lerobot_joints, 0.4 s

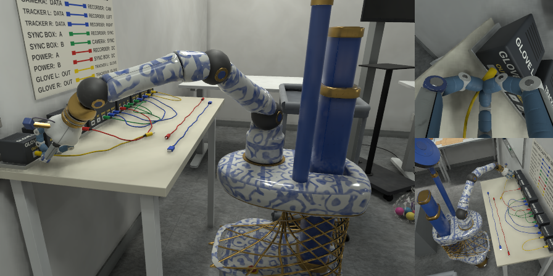R joints -59 50 -27 58 -18 46 121, 648 416 831, 70 -5 -71, 27 -90 34, 1, tips 0 -9 133, 6 3 131, -7 6 134. Torso joints 301. Base. Camera 74 1070 1156, 18 -92 -35, -98 -19 1
{"j1.pos": -59.0, "j2.pos": 49.9, "j3.pos": -26.7, "j4.pos": 57.9, "j5.pos": -18.3, "j6.pos": 46.3, "j7.pos": 121.4, "grip.pos": 1, "thumb_x.pos": 0.0, "thumb_y.pos": -9.2, "thumb_z.pos": 133.3, "index_x.pos": 5.6, "index_y.pos": 3.1, "index_z.pos": 130.6, "middle_x.pos": -7.3, "middle_y.pos": 6.3, "middle_z.pos": 133.8, "t1.pos": 300.8, "forward.pos": 0.0, "left.pos": 0.0, "turn_left.pos": 0.0}

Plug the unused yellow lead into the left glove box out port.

{"j1.pos": -59.1, "j2.pos": 49.8, "j3.pos": -26.7, "j4.pos": 58.1, "j5.pos": -18.3, "j6.pos": 46.4, "j7.pos": 121.4, "grip.pos": 9, "thumb_x.pos": 0.0, "thumb_y.pos": -15.4, "thumb_z.pos": 133.1, "index_x.pos": 12.8, "index_y.pos": 7.6, "index_z.pos": 132.6, "middle_x.pos": -13.3, "middle_y.pos": 7.4, "middle_z.pos": 132.8, "t1.pos": 300.8, "forward.pos": -0.1, "left.pos": 0.0, "turn_left.pos": 0.0}
